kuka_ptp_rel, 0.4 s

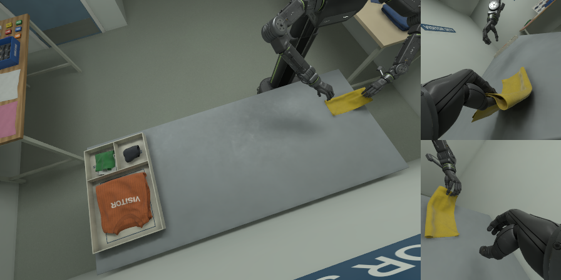R joints 109 58 -141 112 116 6 -28, 515 -174 192, 25 28 -93, 63 68 37, 34, tips 12 16 105, 18 63 105, 3 63 105, -11 63 102, -23 65 92. L joints 61 53 -98 84 -11 28 70, 514 149 83, 17 -44 -88, -32 82 -47, 0, tips 10 -36 104, 19 -43 106, 3 -51 106, -10 -57 102, -24 -64 92. Torso joints 797. Base. Camera 994 -907 1187, -36 2 -93, 23 97 -7

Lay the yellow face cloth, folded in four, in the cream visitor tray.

R: GRIP(34.2)
L: PTP_REL {A1 29.49, A2 -6.75, A3 -28.45, A4 13.40, A5 -3.69, A6 -19.37, A7 25.91}
